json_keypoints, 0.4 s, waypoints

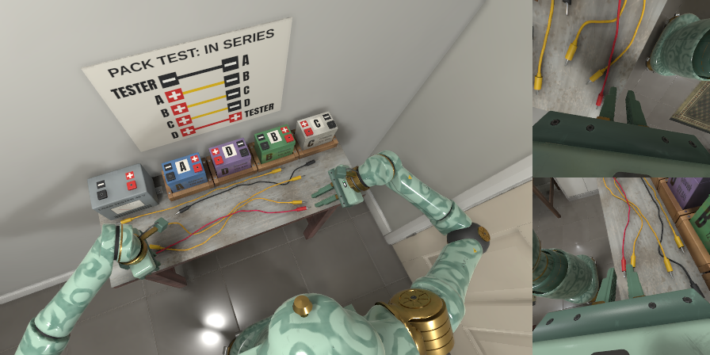R 465 -224 78, 8 69 -72, 100 -6 6, 18. L 467 265 73, -5 -6 -100, -98 -19 6, 18. Base. Camera 255 54 922, 36 -17 -92, -36 -93 4
{"right": {"points": [454.5, -307.2, 164.5, 445.3, -223.1, 77.3, 483.7, -225.3, 79.6]}, "left": {"points": [472.5, 271.6, 192.3, 448.3, 261.2, 73.7, 485.4, 268.4, 71.5]}, "base": [0.0, 0.0, 0.000]}

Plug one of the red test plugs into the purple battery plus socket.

{"right": {"points": [465.9, -239.8, 178.8, 455.6, -201.4, 64.0, 493.9, -203.6, 66.2]}, "left": {"points": [484.6, 272.2, 183.0, 459.4, 286.9, 65.0, 496.8, 293.0, 63.9]}, "base": [-0.1, 0.0, 0.000]}
